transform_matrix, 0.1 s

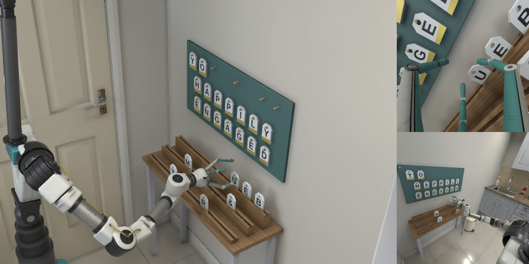R 868 -262 185, 99 4 -12, -12 -1 -99, 81, tips 0 -47 199, 41 23 199, -40 23 199. Base. Camera -221 -1792 1536, 44 73 -52, 86 -51 1
matrix: 0.043 -0.119 0.992 0.868 -0.999 -0.005 0.042 -0.262 0.000 -0.993 -0.119 0.185; gripper: 0.081; thumb: 0.000 -0.047 0.199; index: 0.041 0.023 0.199; middle: -0.040 0.023 0.199
base: 0.000 0.000 0.000

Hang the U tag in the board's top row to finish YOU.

matrix: 0.041 -0.117 0.992 0.868 -0.999 -0.006 0.041 -0.263 0.001 -0.993 -0.118 0.162; middle: -0.040 0.024 0.200
